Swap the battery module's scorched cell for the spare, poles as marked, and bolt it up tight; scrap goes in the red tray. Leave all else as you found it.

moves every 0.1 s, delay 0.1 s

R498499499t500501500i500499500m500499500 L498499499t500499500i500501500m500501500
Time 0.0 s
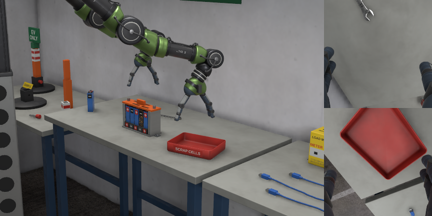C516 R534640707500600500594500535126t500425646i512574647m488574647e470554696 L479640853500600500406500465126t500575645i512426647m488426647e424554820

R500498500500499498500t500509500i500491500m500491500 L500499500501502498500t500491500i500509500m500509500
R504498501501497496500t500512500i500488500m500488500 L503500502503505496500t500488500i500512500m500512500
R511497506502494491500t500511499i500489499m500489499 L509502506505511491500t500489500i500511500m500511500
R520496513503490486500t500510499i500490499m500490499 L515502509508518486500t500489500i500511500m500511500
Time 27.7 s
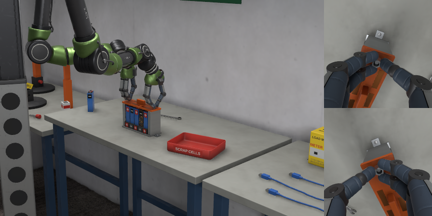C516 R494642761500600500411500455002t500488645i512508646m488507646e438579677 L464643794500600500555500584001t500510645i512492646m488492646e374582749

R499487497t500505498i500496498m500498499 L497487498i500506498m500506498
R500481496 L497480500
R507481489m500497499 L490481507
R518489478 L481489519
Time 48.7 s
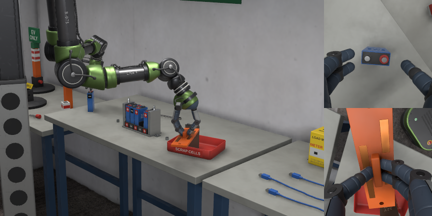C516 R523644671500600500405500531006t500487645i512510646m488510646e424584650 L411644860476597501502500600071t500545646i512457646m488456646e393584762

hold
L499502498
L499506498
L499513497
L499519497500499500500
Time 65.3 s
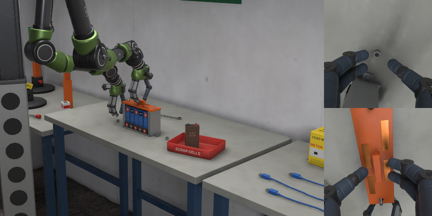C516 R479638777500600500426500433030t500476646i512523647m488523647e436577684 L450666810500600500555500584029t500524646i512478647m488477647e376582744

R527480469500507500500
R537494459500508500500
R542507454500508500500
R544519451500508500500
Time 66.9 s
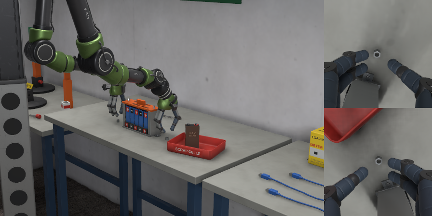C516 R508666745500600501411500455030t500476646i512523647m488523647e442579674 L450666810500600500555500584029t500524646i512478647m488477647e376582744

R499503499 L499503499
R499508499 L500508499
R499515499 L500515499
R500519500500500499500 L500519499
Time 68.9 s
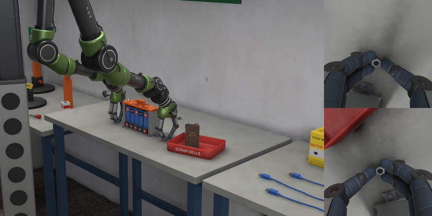C516 R508674745500600500411501455004t500489646i512511647m488510647e445577678 L450674810500600500555500584006t500511646i512489647m488489647e379583746

Rt500503499i500497499m500498499 Lt500500499i500501500m500506500
Rt500506497i500495498m500496498 Lt500498499i500502499m500502499
Rt500510496i500493497m500495497 Lt500494498i500505498m500503498
Rt500508497 Lt500490496i500507497m500505497
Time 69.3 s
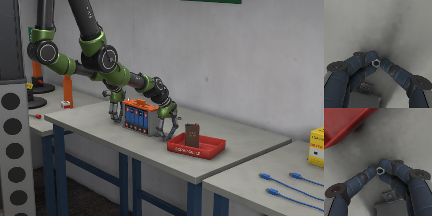C516 R508674745500600500411501455002t500490646i512510647m488509647e445577678 L450674810500600500555500584003t500511646i512491647m488491647e379583746

Rt500506497 Lt500489496i500508497m500507497
R499495499 L499495499
R499489499t500506497 L499489499t500491496
R499477499 L499477499i500509496
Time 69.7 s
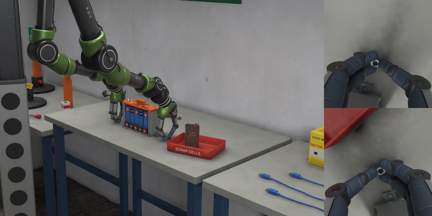C516 R508674745500600500411500455001t500491645i512510647m488509647e444578677 L450674810500600500555500584001t500509645i512491647m488491647e378582746

R499466500 L499466499
R498452501 L501452498
R496442503t500507497 L503442496
R492435507i500493497m500494497 L507435491
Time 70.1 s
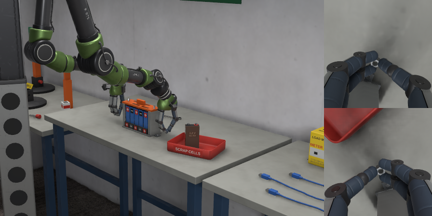C516 R508661746501600501411501455001t500491645i512510647m488509647e440580672 L450661810500600500555500584000t500509645i512491647m488491647e375582743

R486434513t500508497 L512434484
R478442523m500493497 L521442476
R471453531 L528454468
R470471534 L530472467
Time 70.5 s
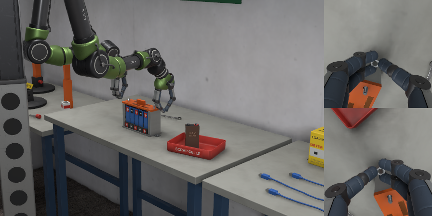C516 R503640751501600501411501455001t500491645i512510647m488508646e438580672 L455640804500600501555499584000t500509645i512491647m488491647e372581745

R473487530 L527488470
R482501519 L518501480
R490508509 L508508489
R496508501 L502507496
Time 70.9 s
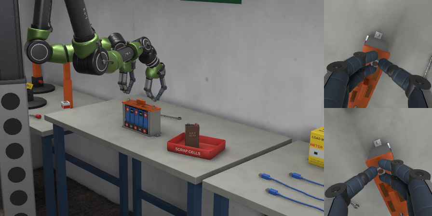C516 R495635761501600500411501455001t500491645i512510647m488508646e438579677 L464636795500600501555500584000t500509645i512491647m488491647e373582749

hold
hold
hold
hold
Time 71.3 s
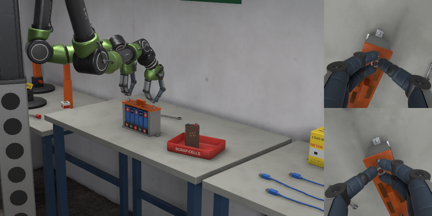C516 R494637761501600500411501455001t500491645i512510647m488508646e438579677 L464637794500600500555500584000t500509645i512491647m488491647e374582749

R500502500 L500503500
R501505500 L500506500
R501507500 L500509500
R501508500 L500510500
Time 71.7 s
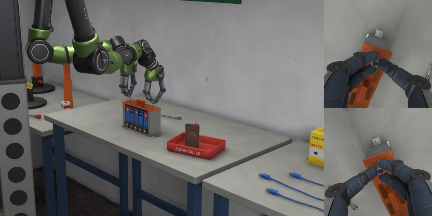C516 R495639761500600500411500455001t500491645i512510647m488508646e438579677 L464639795500600500555500584000t500509645i512491647m488491647e374582749

R500508500 L500510500
R500508500 L500508499
R499507499 L499505499t500492497m500508497
R499506499
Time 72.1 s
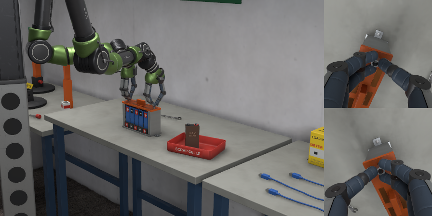C516 R495642762500600500411500455001t500491645i512510647m488508646e438579678 L465642795500600500555500584001t500509645i512492647m488491647e374582749

hold
Ri500492497m500495498
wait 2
Rt500504498i500496498m500498499 Lt500496498i500504498m500504498
Rt500499500i500499500m500499500 Lt500501500i500501500m500501500
Rt500498500i500502500m500501500 Lt500502500i500498500m500498500
Rt500498500i500503500m500503500 Lt500502500i500497500m500497500
Rt500497500i500504500m500504500 Lt500503500i500496500m500496500
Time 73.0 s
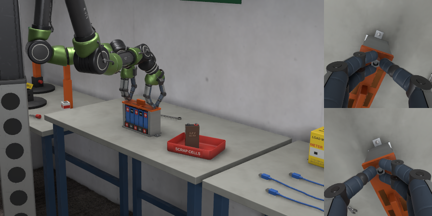C516 R495643762500600500411501455004t500489646i512511647m488508646e438579678 L465642795500600500555500584004t500511646i512491647m488490647e374582749

Rt500492500i500508500m500509500 Lt500507500i500492500m500492500
Rt500491500i500510500m500510500 Lt500509500i500489500m500489500
Rt500494500m500507500 Lt500506500i500492500m500493500
Ri500502500 Li500497500m500497500
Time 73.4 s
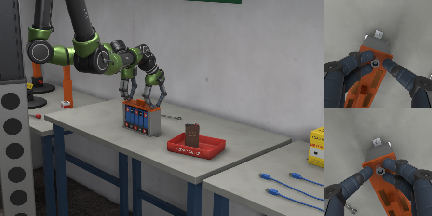C516 R495643762500600500411500455020t500481646i512519647m488517646e438579678 L465643795500600500555500584020t500519646i512482647m488481647e374582749

hold
R498499500500500501500 L498499499499500500500m500501500
R496499502499500502500 L495499499498500501500
R492497505498500504500 L490498500496500502500
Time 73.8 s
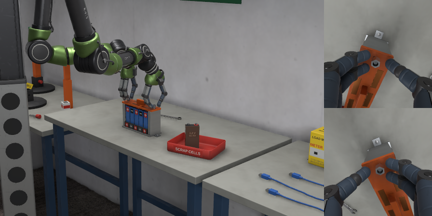C516 R494643762499600500411500455023t500480646i512520647m488519646e438578678 L464642795500600499555501584023t500520646i512480647m488480647e374582749

R487496507496500506500 L485497500494500504500
R487496506496500507500 L485497500494500504500
R491498500 L491499497
R497499492 L499500492
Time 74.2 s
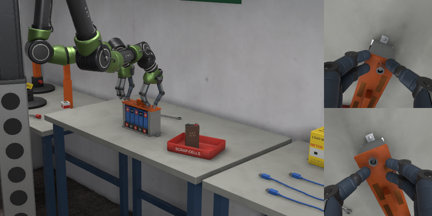C516 R490642764493600496411492455023t500480646i512520647m488519646e440577682 L460642795496600493555508583023t500520646i512480647m488481647e374582748

R500500485 L507500487
R502499482 L510499485
R503499483 L510499486
R500500480 L508499484t500497499
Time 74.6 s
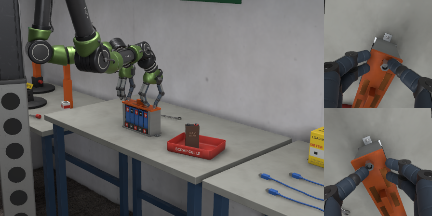C516 R491641761492600496411491455027t500475647i512520647m488519646e439578678 L462642792496600493554508583028t500525647i512480647m488481647e375582750

R493501478t500505498 L503499478t500494498
R483501481t500508498 L492499477t500493498
R472500491t500510497 L478499481t500493498
R474499508t500510498 L473499496t500495498
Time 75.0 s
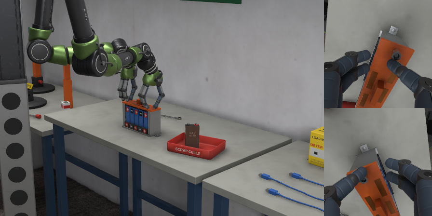C516 R488642754492600496411491455023t500479645i512520647m488519646e435580672 L462642785495600493555508583022t500520645i512480647m488481647e371581750

R487499524t500503499 L477500515t500499500
R506500528t500498501 L492501527t500502501
R521501521 L509501528
R524501506 L518501516
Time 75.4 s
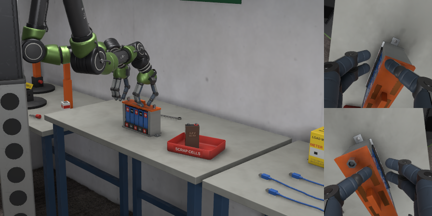C516 R486642762492600496411491455022t500481645i512520647m488519646e438578679 L457642792496600492555509583022t500520645i512480647m488481647e371581747

R517500492 L518500501
R507499484 L513499489
R502498481 L509498486
R497499481 L505498483
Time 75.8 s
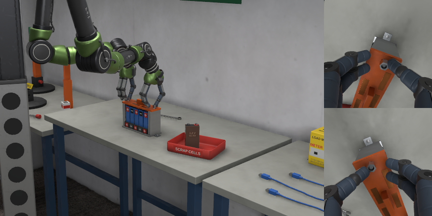C516 R492642760492600496411491455027t500476646i512520647m488519646e439578678 L463642792495600493555509583027t500525647i512480647m488481647e375582750

R492500479 L502499479t500495499
R483500483t500507498 L492499478t500493498
R473501492t500510497 L479500482t500492498
R474500508t500510497 L473499495t500493498
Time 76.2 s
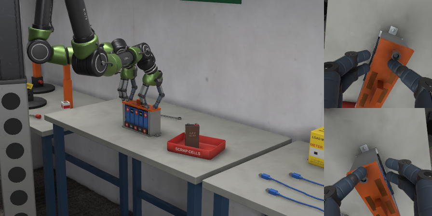C516 R488642755492600496411491455024t500478645i512520647m488519646e435580673 L462642785495600493555508583023t500520645i512480647m488481647e371582750

R486499523t500505499 L477500514t500498500
R504499527t500499501 L491500526t500501501
R520500520t500497501 L508501527t500503501
R523501506t500497501 L518500516
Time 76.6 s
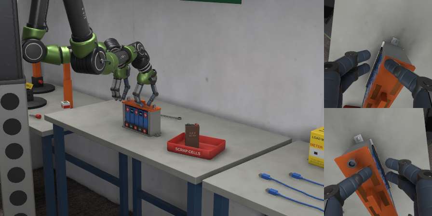C516 R486642762492600496411491455021t500481645i512520647m488519646e438578679 L457642791496600492555509583022t500519646i512480647m488481647e371581747

R517501492 L518500501
R508499484 L514499490
R502498482 L509498486
R497499481 L505498483
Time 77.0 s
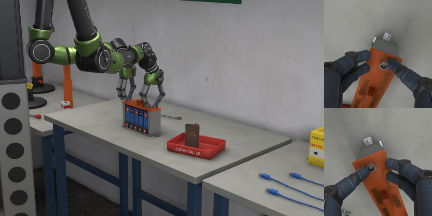C516 R492642760492600496411491455027t500476646i512520647m488519646e439578678 L463642792495600493555509583027t500525647i512480647m488481647e375582750

R491500479 L501499479t500495499
R483501483t500508498 L492500478t500493498
R473501492t500510498 L479500482t500492498
R474499508t500510497 L473500496t500494498
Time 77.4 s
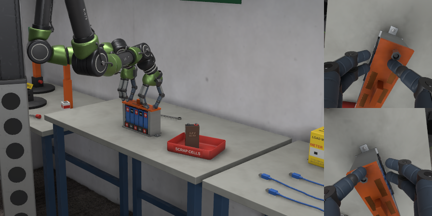C516 R488642755492600496411491455024t500478646i512520647m488519646e435580673 L462642785495600493555508583023t500520645i512480647m488481647e371582750

R486498523t500505499 L477499514t500499500
R504500526t500499500 L491500526t500502501
R520501520t500497501 L508501527
R523501506 L517501516
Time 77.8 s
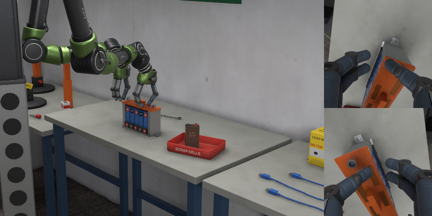C516 R486642762492600496411491455021t500481645i512520647m488519646e438578679 L457642792496600492555509583022t500520646i512480647m488481647e371581747

R517500492 L518500501t500501500
R508499484 L514498490
R502498482 L509498486
R497499481 L505498483
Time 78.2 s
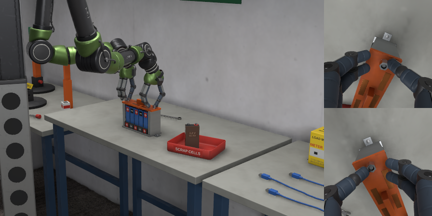C516 R492642760492600496411491455027t500476646i512520647m488519646e439578678 L463642792495600493555509583027t500524647i512480647m488481647e375582750

R491500479t500504499 L501499479t500495499
R483501483t500507498 L492500478t500493498
R473501492t500510498 L479500482t500492498
R474499508t500510498 L473500495t500493498
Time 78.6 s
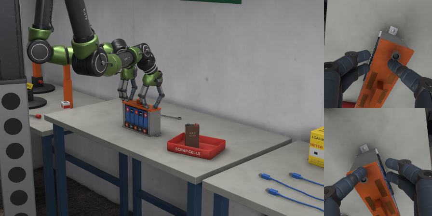C516 R488642755492600496411491455024t500478645i512520647m488519646e435580673 L462642785495600493555508583023t500520645i512480647m488481647e371582750

R486499523 L477499514t500498500
R499499526t500499500 L486500522t500501501
R504500518t500497501 L496500518t500503501
hold
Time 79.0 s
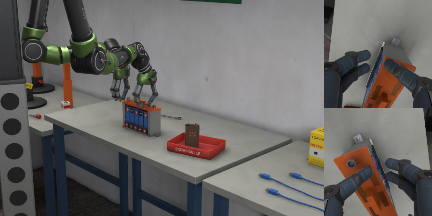C516 R485642762492600496411491455021t500481645i512520647m488519646e437578679 L455642790496600492555509583022t500519646i512480647m488481647e369581747

hold
hold
hold
hold
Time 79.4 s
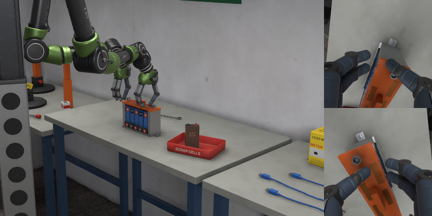C516 R485642762492600496411491455022t500480646i512520647m488519646e437578679 L456642791495600493555509583023t500521646i512480647m488481647e369581747

hold
R499500501
hold
hold
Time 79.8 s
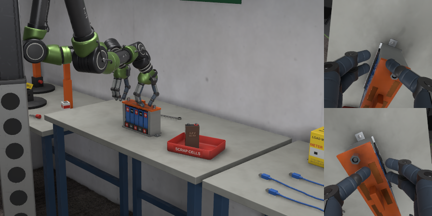C516 R485642763492600496411491455022t500480646i512520647m488519646e437578679 L456642791495600493555509583023t500521646i512480647m488481647e369581747

hold
hold
R509499499 L507499505
R519499499 L515499510
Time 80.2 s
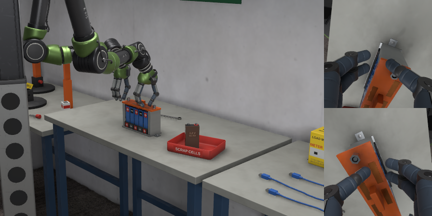C516 R485642763492600496411491455022t500480646i512520647m488519646e437578679 L456642791495600493555509583023t500521646i512480647m488481647e370581747

R520499494 L519499505
R513500488 L516500495
R505500484 L512499488
R501500481 L509499485
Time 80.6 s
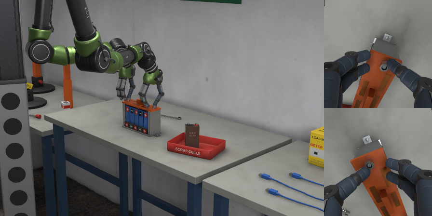C516 R491642761492600496411491455025t500477646i512520647m488519646e439578679 L462642792495600493554509583026t500524646i512480647m488481647e375582749

R495500478t500502499 L504499480t500496499
R488501478500500500500t500505498 L498499477
R477501486t500509498 L485499479t500494498
R471500499t500511497 L474499487t500494498
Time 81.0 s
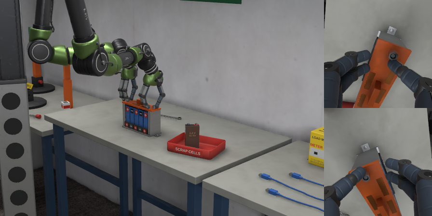C516 R489642755492600496411491455026t500476646i512520647m488519646e436580673 L463642786495600493555508583023t500521646i512480647m488481647e372582750

R479499517t500508498 L474499506t500498500
R496499527t500501500 L483500522t500501501
R514500525t500498501 L500501528
R524501514t500497501 L514501523
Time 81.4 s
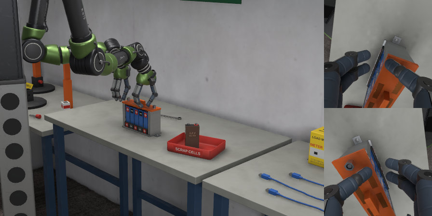C516 R485642762493600496411492455021t500482645i512520647m488519646e437579678 L456642790496600492555509583022t500520646i512480647m488481647e370581747

R521501498 L519500508t500501500
R512500487 L516499495
R504498482 L511499487
R499498481 L507498485
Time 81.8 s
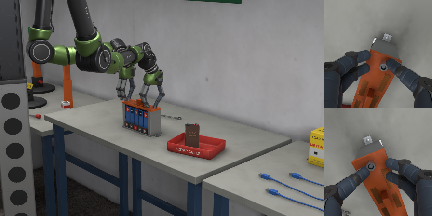C516 R491642761492600496411491455026t500477646i512520647m488519646e439578678 L462642792495600493555509583026t500524646i512480647m488481647e375582749

R494499480 L503499481t500496499
R488501480t500507499 L498500478
R478501487t500510498 L486500479t500493498
R471500499t500512497 L474500487t500492498
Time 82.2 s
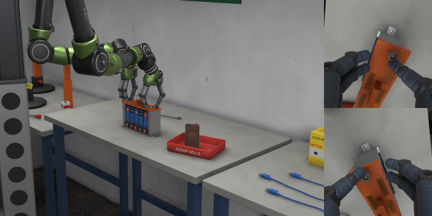C516 R489643755492600496411491455027t500476647i512520647m488519646e436580673 L463643786495600493555508583024t500522646i512480647m488481647e373582750

R478499516 L473499505
R494499527t500501500 L483499521t500501500
R513500525t500497501 L501500527
R524501514 L514501523
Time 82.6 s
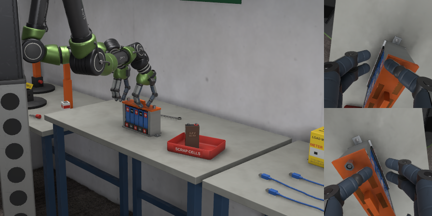C516 R485642762493600496411492455021t500482645i512520647m488519646e437578678 L456642790496600492555509583022t500519645i512480647m488481647e370581747

R521501498 L519501509
R512500486 L516500495
R504498482 L511498487
R500499481 L507498485t500499500
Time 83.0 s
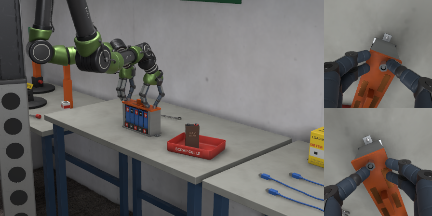C516 R491642761492600496411491455026t500476646i512520647m488519646e439578678 L462643792495600493555509583026t500524646i512480647m488481647e375582749

R494500480 L503499481
R488501480t500507498 L498499478t500494499
R478501487t500509498 L486500479t500493499
R471500499t500511497 L474499487t500493499
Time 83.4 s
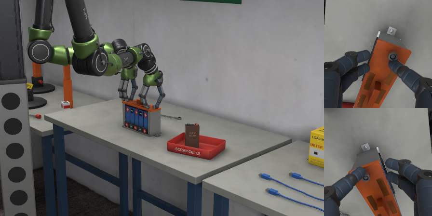C516 R489643755492600496411491455026t500476646i512520647m488519646e436580673 L463643786495600493555508583024t500521646i512480647m488481647e373582750

R478499516t500509498 L473499505
R494499527t500502500 L483499521t500501500
R513500525t500498501 L501501527
R524501514t500496501 L514501523
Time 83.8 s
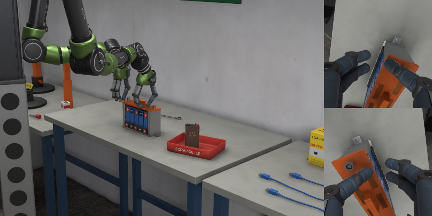C516 R485642762493600496411492455020t500482645i512520647m488519646e437578678 L456642790496600492555509583022t500520646i512480647m488481647e370581747

R521501498 L519501509
R512500487 L516499495
R504498482 L511498487
R500498481 L507498485
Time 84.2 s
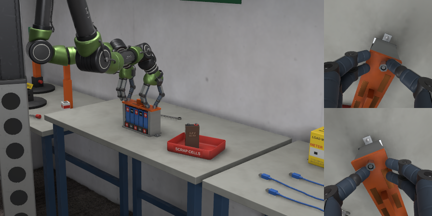C516 R491643761492600496411491455026t500476646i512520647m488519646e439578678 L462643792495600493555509583026t500524646i512480647m488481647e375582749

R494499480t500503499 L503499481
R488500480t500507499 L498500478t500494499
R478501487t500509498 L486500479t500493498
R471500499t500512498 L475499487t500492498
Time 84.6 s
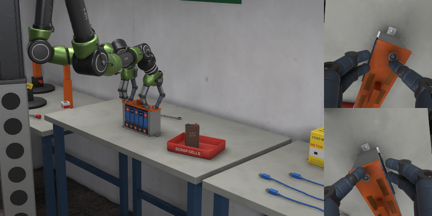C516 R489643755492600496411491455027t500476646i512520647m488519646e436580673 L463643786495600493555508583024t500522646i512480647m488481647e373582750

R478499516t500509498 L474499505
R494499527t500502499 L483499521t500501500
R513500525t500497500 L500501527
R524501514t500496501 L514501523
